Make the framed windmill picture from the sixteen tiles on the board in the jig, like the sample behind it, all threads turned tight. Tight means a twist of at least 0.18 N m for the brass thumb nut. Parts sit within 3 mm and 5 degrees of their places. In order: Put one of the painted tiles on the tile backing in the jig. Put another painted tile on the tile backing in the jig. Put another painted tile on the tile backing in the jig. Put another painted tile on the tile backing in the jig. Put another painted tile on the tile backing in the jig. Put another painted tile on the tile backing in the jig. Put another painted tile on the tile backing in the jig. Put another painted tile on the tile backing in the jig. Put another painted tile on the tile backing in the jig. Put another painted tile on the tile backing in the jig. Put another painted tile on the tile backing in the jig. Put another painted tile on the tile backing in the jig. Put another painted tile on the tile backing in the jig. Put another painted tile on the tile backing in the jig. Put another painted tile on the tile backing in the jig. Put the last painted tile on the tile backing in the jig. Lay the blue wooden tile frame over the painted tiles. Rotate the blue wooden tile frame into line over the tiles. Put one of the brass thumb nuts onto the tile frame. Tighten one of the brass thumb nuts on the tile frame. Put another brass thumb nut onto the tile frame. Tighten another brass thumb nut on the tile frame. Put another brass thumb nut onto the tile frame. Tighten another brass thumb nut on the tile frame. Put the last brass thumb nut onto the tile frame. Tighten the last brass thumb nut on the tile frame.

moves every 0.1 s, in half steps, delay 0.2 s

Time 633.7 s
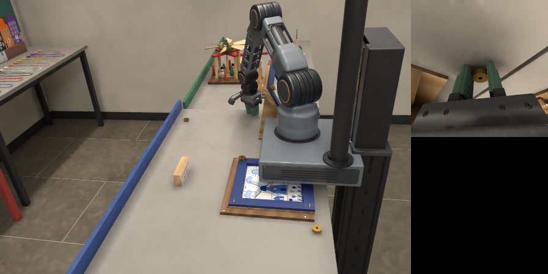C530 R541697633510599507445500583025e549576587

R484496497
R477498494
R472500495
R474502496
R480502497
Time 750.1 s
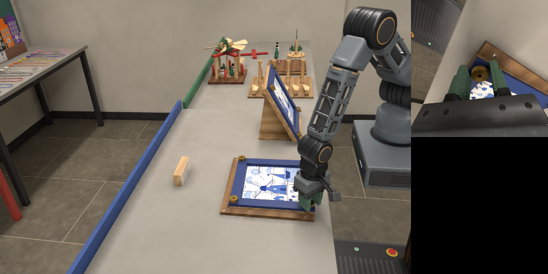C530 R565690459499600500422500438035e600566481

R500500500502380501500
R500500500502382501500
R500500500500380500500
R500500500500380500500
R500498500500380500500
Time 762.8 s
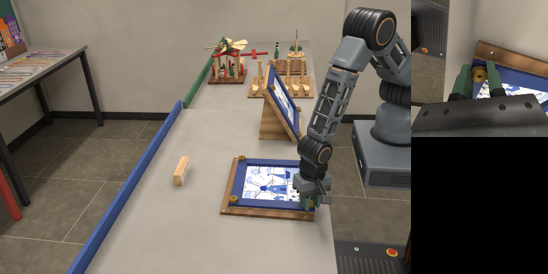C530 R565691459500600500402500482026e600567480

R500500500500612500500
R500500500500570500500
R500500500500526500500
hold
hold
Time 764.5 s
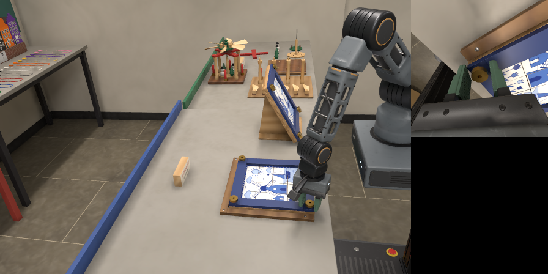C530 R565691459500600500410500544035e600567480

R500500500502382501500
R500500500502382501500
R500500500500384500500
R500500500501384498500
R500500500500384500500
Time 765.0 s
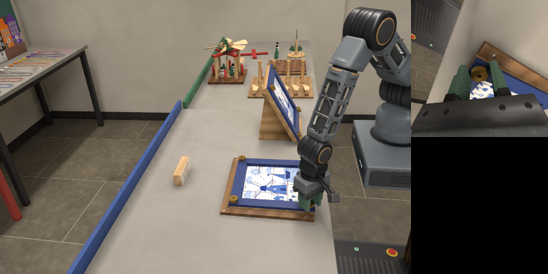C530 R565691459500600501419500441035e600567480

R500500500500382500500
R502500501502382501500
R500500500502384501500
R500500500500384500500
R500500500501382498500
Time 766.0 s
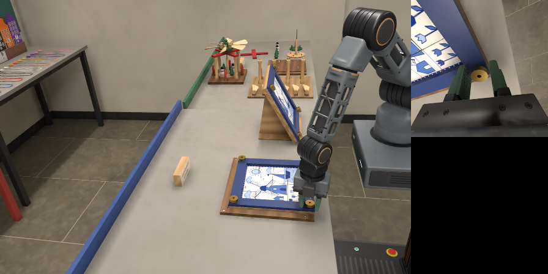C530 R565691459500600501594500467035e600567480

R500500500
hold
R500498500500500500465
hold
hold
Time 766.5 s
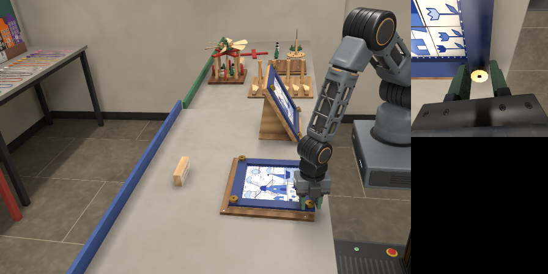C530 R565691459500600500600500497035e600567480

hold
hold
hold
R500500500500508500500
R500500500500544500500
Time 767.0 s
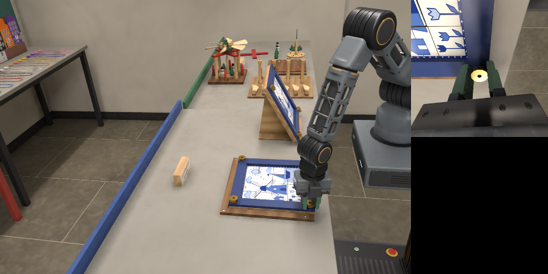C530 R565690459500600500600500497026e600566481

R500500500500582500500
R500500500498600499500
R500500500498604499500
R500500500500606500500
R500500500500606500500
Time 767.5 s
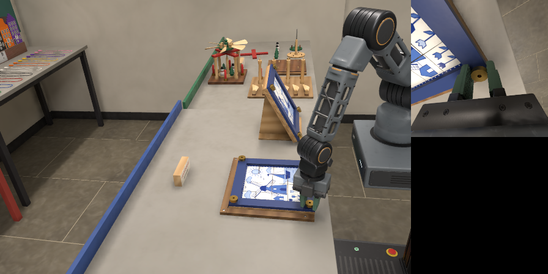C530 R565690459500600500581500441026e600567481

R500500500499606502500
R500500500499604502500
R500500500498604499500
R500500500498604499500
R500500500497606501500
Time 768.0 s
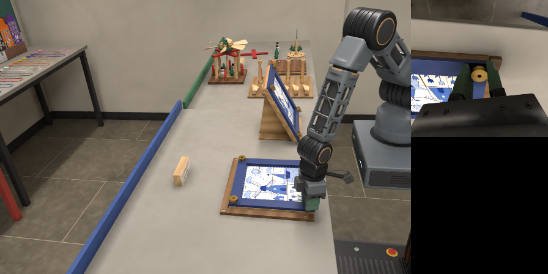C530 R565691459500600501496501400026e600567480

R500500500499606502500
R500500500499604502500
R500500500498606499500
R500500500498608499500
R499500502500600500500
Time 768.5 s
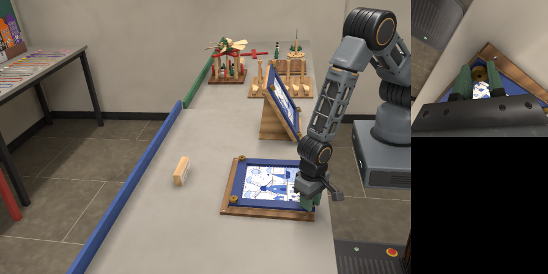C530 R565691459500600501415500447026e600567480

R500500500500564500500
hold
hold
hold
R500500500499544502500
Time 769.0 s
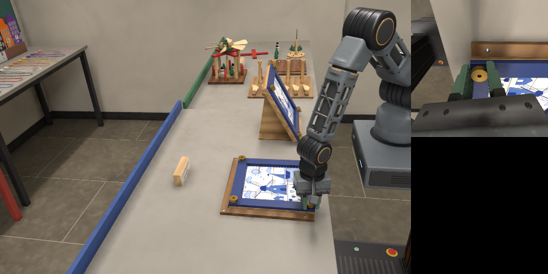C530 R565691459500600500400500501026e600567481

R500500500499588502500
R500500500500606500500
R500500500500600500500
R500500500500564500500
R500500500500524500500
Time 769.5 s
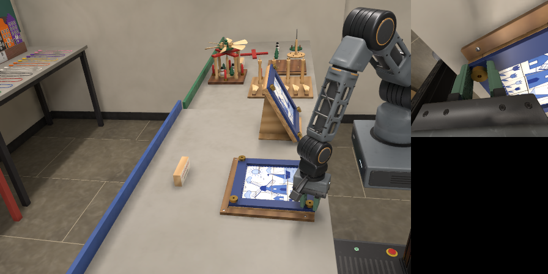C530 R565691459500600500418500557026e600567480

hold
hold
R502500501500502500513
hold
hold
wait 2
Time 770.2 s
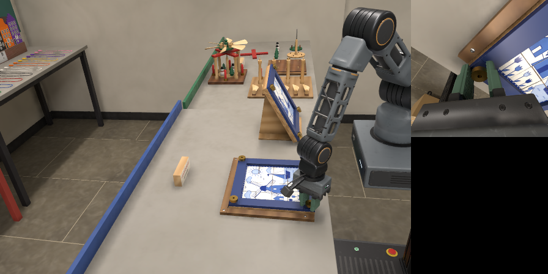C530 R565691459500600500430500571025e600567480

hold
hold
hold
R500474500500500500523
R505444504500498500500
R526416517500494500500
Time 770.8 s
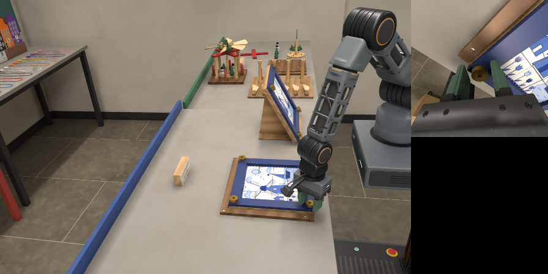C530 R565690459500600501430500572038e600567480

R549404531500488500500
R568404542500486500500
R579416547500484500500
R575428546501484498500
R566440541501484498500
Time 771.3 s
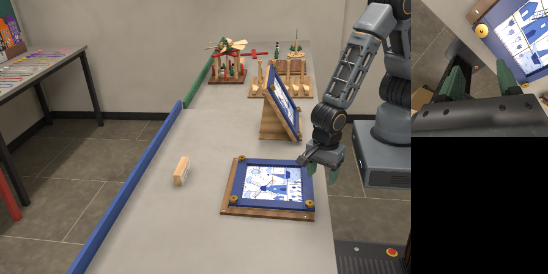C530 R576667466499600500424500566059e618552492

R551456532501484498500
R535472522503488499500
R518486510503494499500
hold
R500500500
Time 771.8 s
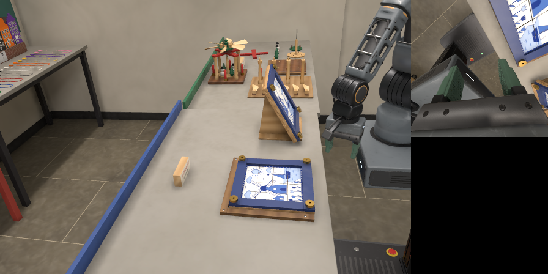C530 R590655475500600500417499555061e640545506

hold
hold
hold
hold
hold
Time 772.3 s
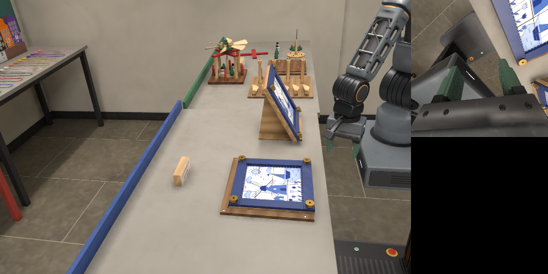C530 R591655475500600501417500555061e641544506

hold
hold
hold
hold
hold
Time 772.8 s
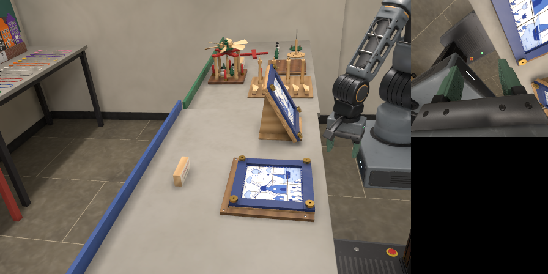C530 R591655475500600501417500555061e641545506

done
